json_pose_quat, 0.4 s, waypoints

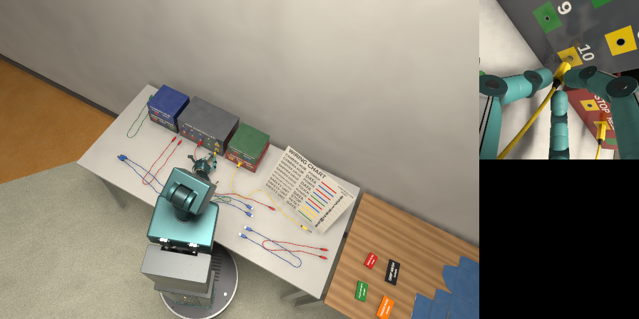R 572 22 854, 88 -31 -37, -11 -88 47, 15, tips 0 -16 152, 12 7 151, -15 8 151. Base. Camera -265 -141 2449, 47 0 -88, 15 -99 8
{"arm": {"position": [0.572, 0.022, 0.854], "rotation": [0.236, 0.823, 0.078, 0.510], "gripper": 0.015, "thumb": [0.000, -0.016, 0.152], "index": [0.012, 0.007, 0.151], "middle": [-0.015, 0.008, 0.151]}, "base": [0.000, 0.000, 0.000]}

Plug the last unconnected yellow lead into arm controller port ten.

{"arm": {"position": [0.572, 0.022, 0.853], "rotation": [0.237, 0.821, 0.078, 0.513], "gripper": 0.007, "thumb": [0.000, -0.015, 0.151], "index": [0.010, 0.006, 0.151], "middle": [-0.011, 0.007, 0.151]}}
